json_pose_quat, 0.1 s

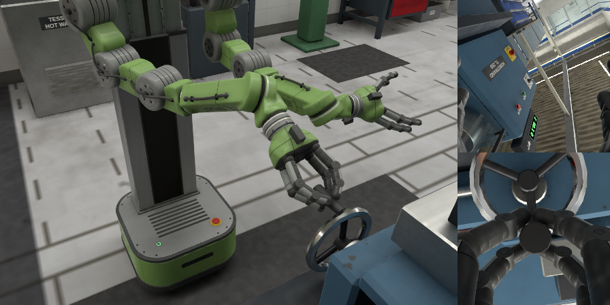R 804 27 966, 89 6 -45, 0 99 13, 0, tips 18 -10 147, 18 7 145, -18 10 147, -18 -10 147. L 584 473 945, 12 99 -12, -83 17 53, 126, tips 18 74 147, 18 -74 147, -18 -74 147, -18 74 147. Camera 1173 -374 1437, -71 39 -58, 48 88 0
{"right": {"position": [0.804, 0.027, 0.966], "rotation": [0.523, 0.035, 0.850, 0.056], "gripper": 0.000, "thumb": [0.018, -0.010, 0.147], "index": [0.018, 0.007, 0.145], "middle": [-0.018, 0.010, 0.147], "ring": [-0.018, -0.010, 0.147]}, "left": {"position": [0.584, 0.473, 0.945], "rotation": [0.357, -0.322, 0.675, 0.559], "gripper": 0.126, "thumb": [0.018, 0.074, 0.147], "index": [0.018, -0.074, 0.147], "middle": [-0.018, -0.074, 0.147], "ring": [-0.018, 0.074, 0.147]}}

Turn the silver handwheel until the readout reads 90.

{"right": {"position": [0.803, 0.028, 0.965], "rotation": [0.521, 0.036, 0.851, 0.057], "gripper": 0.004, "thumb": [0.018, -0.012, 0.147], "index": [0.018, 0.009, 0.145], "middle": [-0.018, 0.011, 0.147], "ring": [-0.018, -0.012, 0.147]}}
